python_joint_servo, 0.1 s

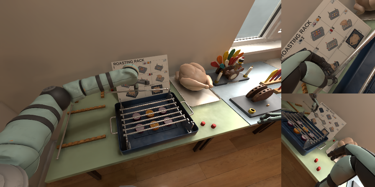R joints 16 67 10 105 124 -93 9, 441 -367 252, -5 19 -98, 77 64 9, 80, tips 12 -7 104, 17 85 105, 3 85 106. L joints 69 49 -57 90 71 -93 99, 612 198 185, 0 -3 -100, -96 -28 1, 5, tips 13 -29 105, 18 -47 103, 4 -47 102. Torso joints 257. Base. Head 16 37. Camera 135 23 629, 70 22 -68, 27 -96 -3
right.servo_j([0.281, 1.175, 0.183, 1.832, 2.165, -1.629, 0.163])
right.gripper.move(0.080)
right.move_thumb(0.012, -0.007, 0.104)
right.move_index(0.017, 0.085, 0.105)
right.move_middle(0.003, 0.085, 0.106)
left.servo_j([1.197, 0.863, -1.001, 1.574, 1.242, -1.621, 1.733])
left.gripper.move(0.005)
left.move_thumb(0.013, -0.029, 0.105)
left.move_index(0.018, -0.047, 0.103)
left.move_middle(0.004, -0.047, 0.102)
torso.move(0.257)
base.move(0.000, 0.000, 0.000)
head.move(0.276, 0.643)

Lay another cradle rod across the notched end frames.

right.servo_j([0.279, 1.175, 0.185, 1.833, 2.165, -1.628, 0.162])
right.move_thumb(0.012, -0.007, 0.105)
left.servo_j([1.272, 0.683, -1.039, 1.382, 1.209, -1.712, 1.893])
left.gripper.move(0.000)
left.move_thumb(0.013, -0.041, 0.102)
left.move_index(0.018, -0.042, 0.101)
left.move_middle(0.004, -0.043, 0.099)
